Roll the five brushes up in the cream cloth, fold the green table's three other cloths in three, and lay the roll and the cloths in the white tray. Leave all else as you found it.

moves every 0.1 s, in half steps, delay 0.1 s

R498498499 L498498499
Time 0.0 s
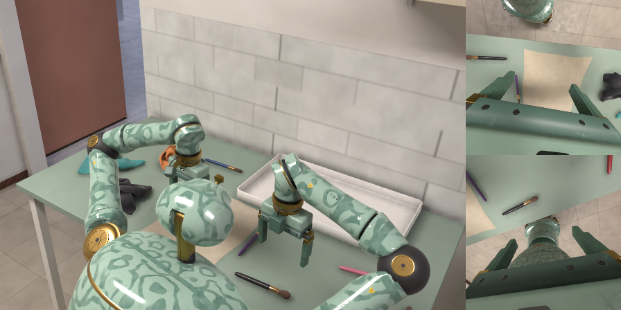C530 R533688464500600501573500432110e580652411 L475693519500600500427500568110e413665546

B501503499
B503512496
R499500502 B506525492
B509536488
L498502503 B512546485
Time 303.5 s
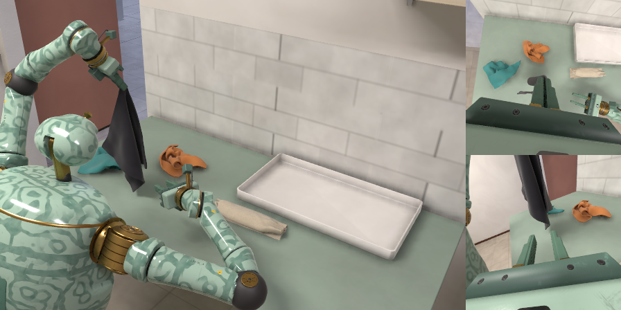C530 R452703558443523579581500559030e512705449 L422640594540582540570501429003e344636595

R482498527498504499497
R470500527499498494500e505574574
R483498522500502497500e481636578
R504498521500510503500e471618558
R504498518e480562540
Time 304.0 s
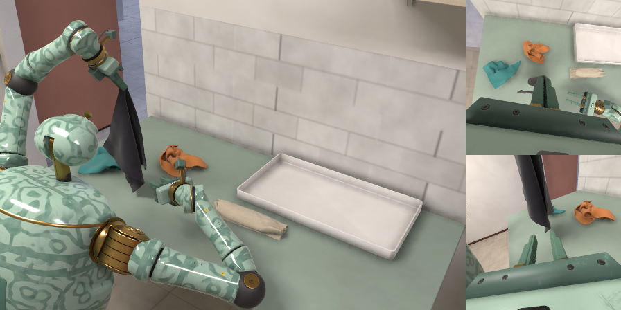C530 R447703563444525579581499558027e512720463 L422640594540582540570501429003e344636595

R492498517500504500500e487536540
R500500500500500500500
hold
hold
hold
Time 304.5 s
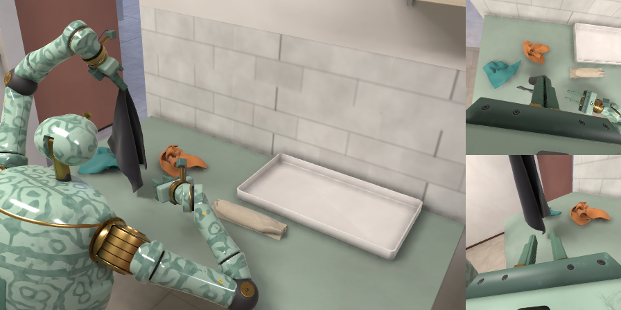C530 R448703565447524581584500555027e509727467 L422640594540582540570501429003e344636595

hold
hold
hold
hold
hold
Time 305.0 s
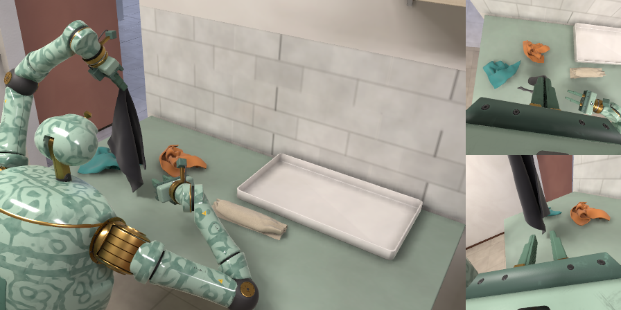C530 R448703565447524581583500555027e510727467 L422640594540582540570501429003e344636595

R498490496e490510507 L498488496e493486492
R496472495501500498500e479512514 L495472494501500498500e484466481
R503500500 L500500500500500500500e502502501
hold
R501498498 L499496494
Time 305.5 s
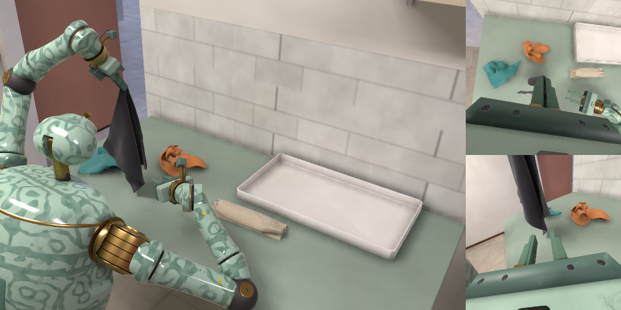C530 R448703565447524581584499555027e509727467 L422640595540582540570500429003e344635594

hold
hold
hold
hold
hold
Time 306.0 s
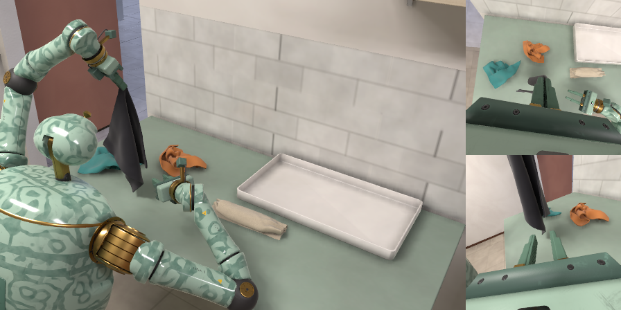C530 R449703565447524581584499555027e509727467 L422639594540582540570500429003e344636594

hold
B496500500
B485500500
B470500499
B462500499
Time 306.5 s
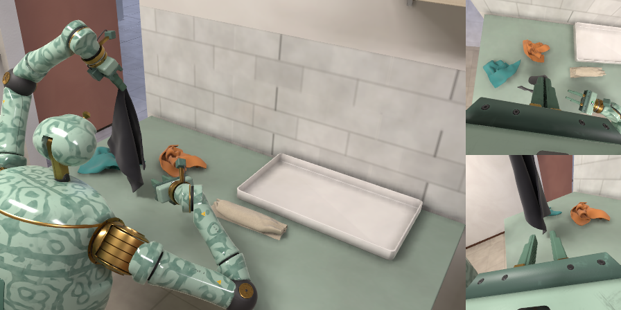C530 R447703564447524581583500555027e508727465 L421640593540583540570500429003e342636592

B464500500
B475500500
hold
hold
hold
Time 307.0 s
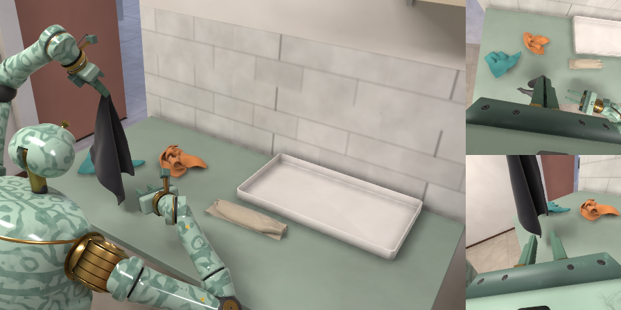C530 R438702550447524581584499555027e499727453 L412639579541582540570501429003e334636580

hold
hold
hold
hold
L498500499
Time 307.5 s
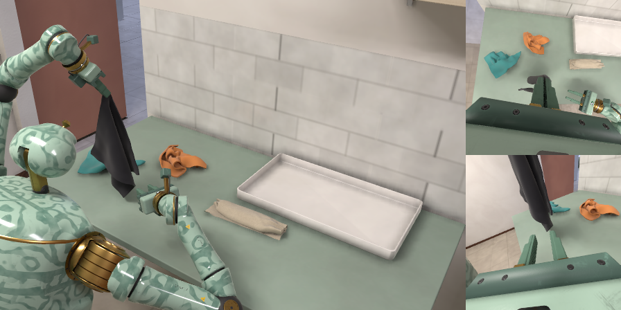C530 R439703551447524581584499555027e499727453 L412639580540582540570501429003e334636580

R498498499500498500497
R500498497500494500500
R500496497500488500500
R501494496500482500500
R501492496500478500500
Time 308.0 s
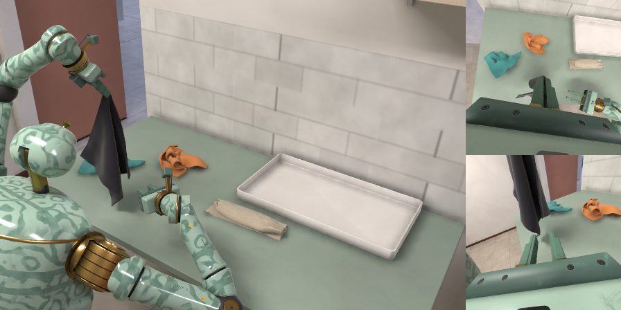C530 R439702551443524579581499559024e499727453 L412640580540582540570501429003e334636580

R501490496500476500500
R501490496500476500500
R502490494500476500500
R502490494500476500500
R502490494500476500500
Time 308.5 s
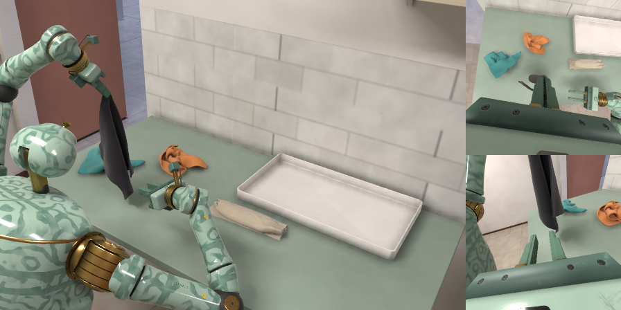C530 R440700549426524563564499576024e500727458 L412640580540582540570501429003e334636580

R502492494499478502500
R502494494499482502500
R501494496500488500500
R500496497500494500500
R498498499
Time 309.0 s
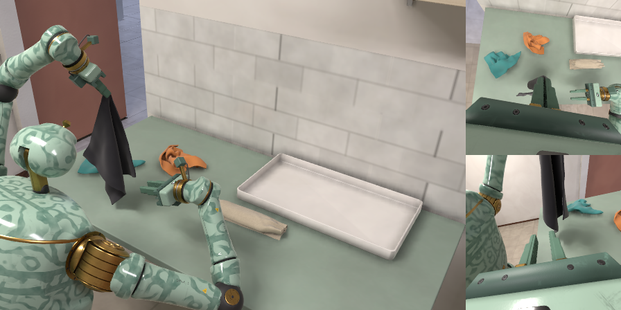C530 R440698548417524550551500586024e500727463 L412640580540582540570501429003e334636580

hold
hold
hold
Re505488494
R498500499e516462479
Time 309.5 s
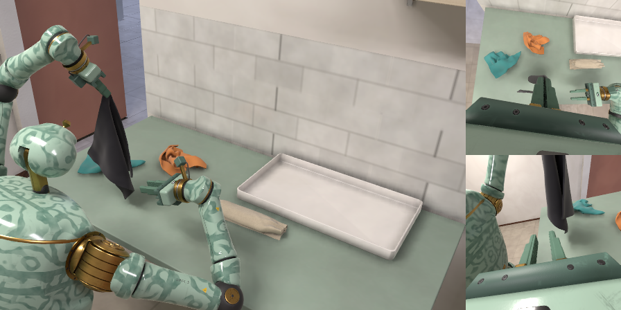C530 R440698548416524549551500586024e500727463 L412640580540582540570501429003e334636580

Re523442470
Re520436470
Re516438472
Re512440477
Re510444480
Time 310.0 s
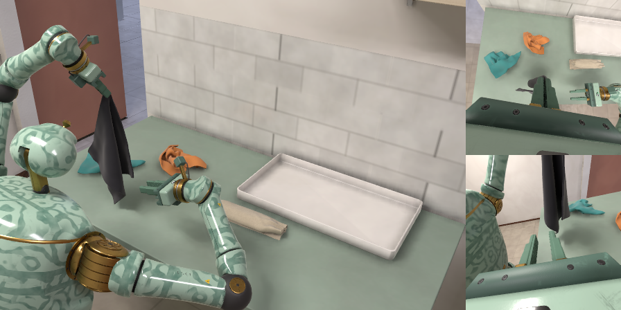C530 R440698548416524549551500586024e505710455 L412640580540582540570501429003e334636580

Re506448485
Re504450485
Re502450487
Re502452491
R500498500e500456493
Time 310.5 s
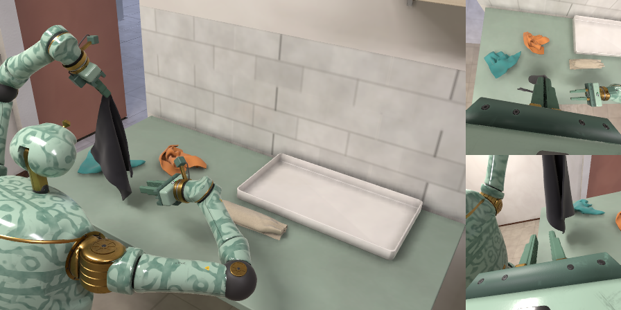C530 R440698548416524549551500586024e506699452 L412640580540582540570501429003e334636580

Re499456492
Re498458493
R498498499500500503500e496458495 L498498499
Re495456496
hold
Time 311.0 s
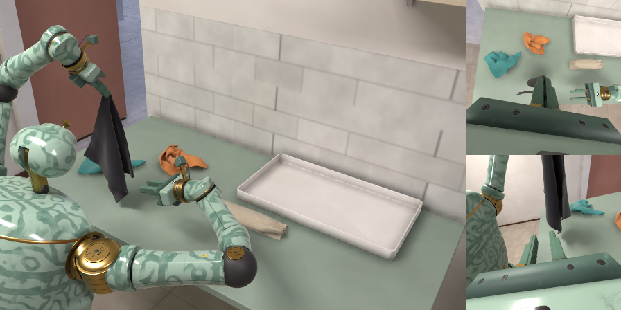C530 R440698548416524549551500586024e505687451 L412640580540582540570501429003e334636580

hold
hold
hold
hold
hold
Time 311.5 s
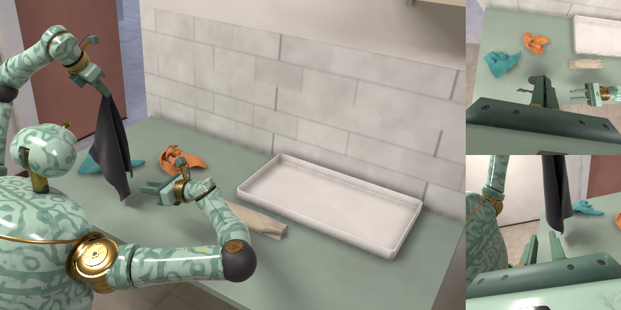C530 R440698548416524549551500586024e505684451 L412640580540582540570501429003e334636580

hold
hold
hold
L498498499500496500500
L498498499500492500500
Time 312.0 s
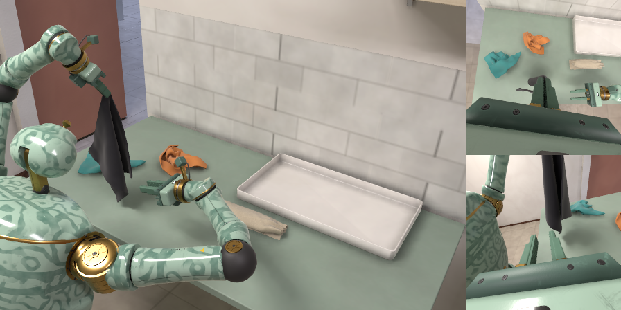C530 R440698548416524549551500586024e505684451 L412640580540582540570501429003e334636580

L500500500500486500500
L500500500500484500500
L498498499501482498500
L498498499501482498500
L498500499500482500500
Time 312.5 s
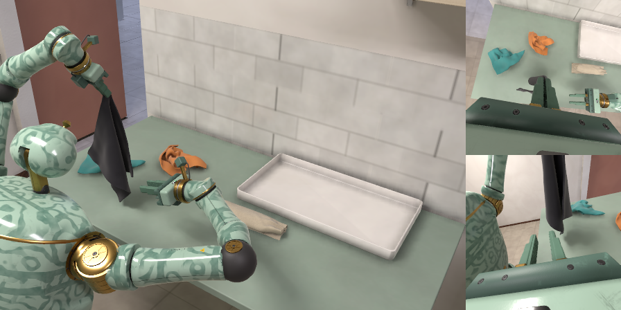C530 R440698548416524549551500586024e505684451 L412640580535582545578500438003e335634578

L500500500500482500500
L500498500502482501500
L498498499502484501500
L498498499500484500500
L498500499500482500500
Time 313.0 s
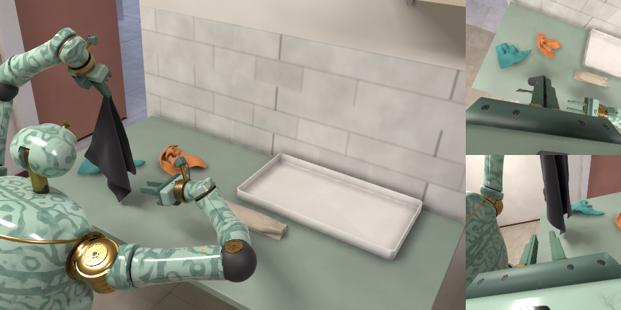C530 R440698548416524549551500586024e505684451 L412640581527582551588501452003e338631573

L498500499500482500500
L500498497501484498500e515498496
L500498497501486498500
L500500500500490500500
hold
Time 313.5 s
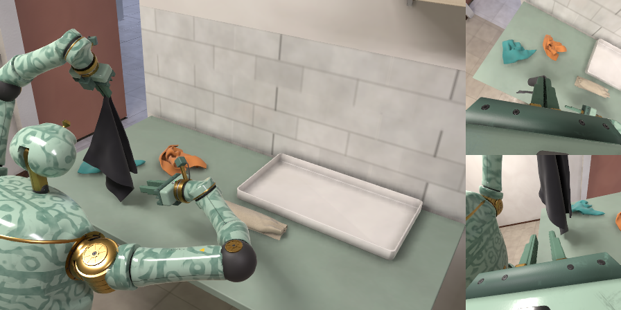C530 R440698548416524549551500586024e505683451 L412640580520582554594500465003e341630572

hold
hold
hold
hold
hold
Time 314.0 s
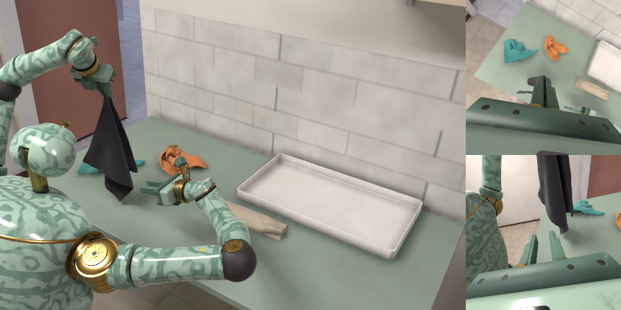C530 R440698548416524549551500586024e505683451 L413640581519582554594500467003e341630571

hold
hold
hold
hold
hold
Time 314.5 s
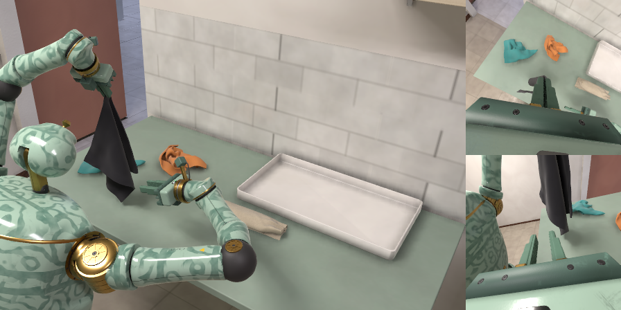C530 R440698548416524549551500586024e505683451 L413640581519582554594500467003e341630571

hold
hold
hold
hold
hold
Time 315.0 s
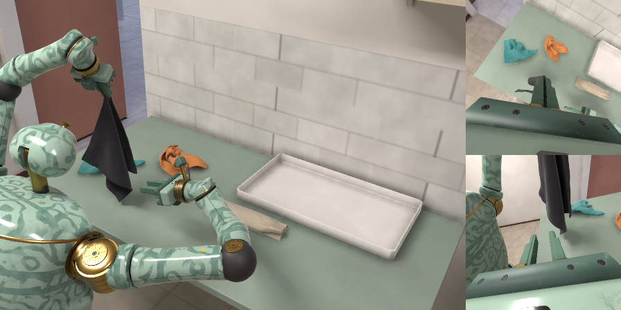C530 R440698548416524549551500586024e505683451 L413640581519582554594500467003e341630571

hold
hold
hold
hold
hold
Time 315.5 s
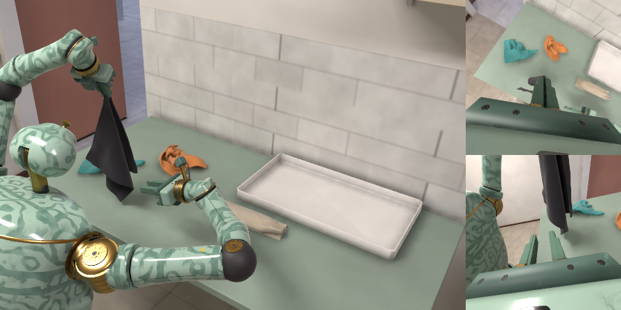C530 R440698548416524549551500586024e505683451 L413640581519582554594500467003e341630571

hold
hold
hold
hold
hold
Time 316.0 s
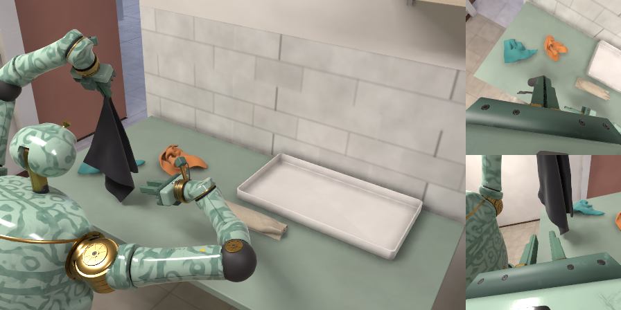C530 R440698548416524549551500586024e505683451 L413640581519582554594500467003e341630571

hold
hold
hold
hold
hold
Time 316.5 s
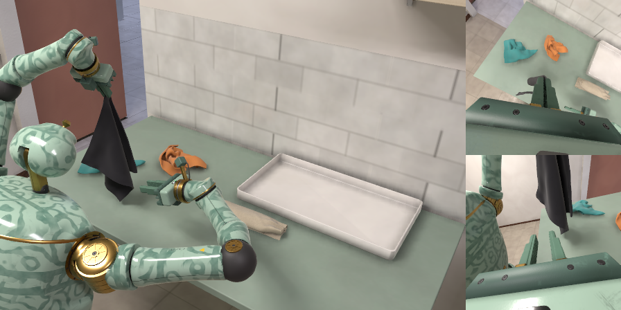C530 R440698548416524549551500586024e505683451 L413640581519582554594500467003e341630571

hold
hold
R496504525
R493508552
R492508564
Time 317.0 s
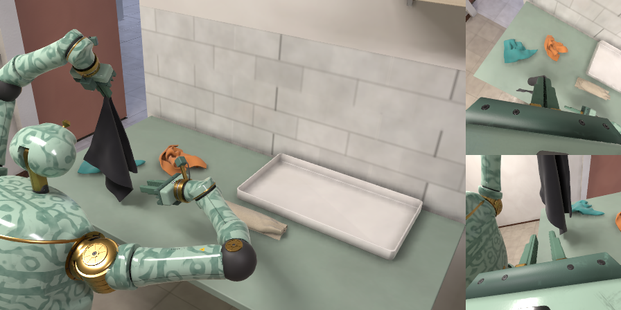C530 R440699550416524549551500586024e505683453 L413640580519582554594500467003e341630571

R493508562
R493508560
R492508561
R492508564500502497500
R493508560
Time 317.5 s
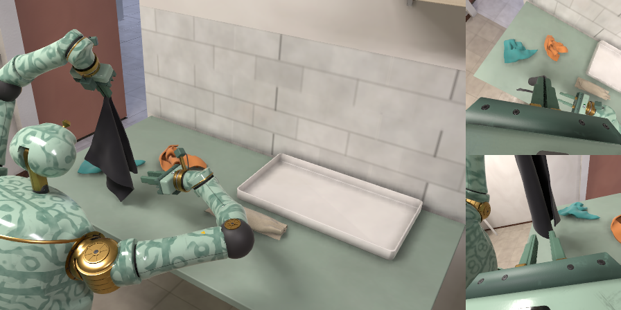C530 R437701568416524549550500587024e504683471 L413640581519582554594500467003e341630571

R496504535
R500500510
R500498500
hold
hold
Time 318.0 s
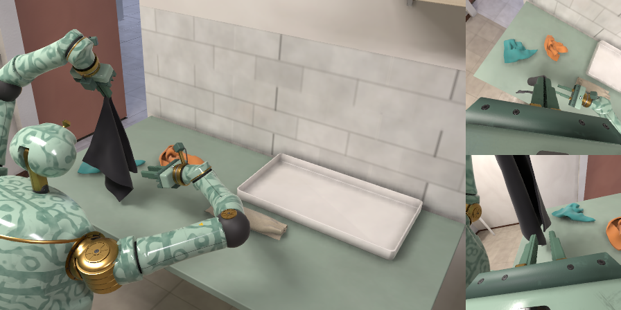C530 R436703576417525549551500586024e503683479 L413640581519582554594500467003e341630571

hold
R488502506e496496512
R474506515e494498521
R466508519502500501500e492500527
R467508518e492504527
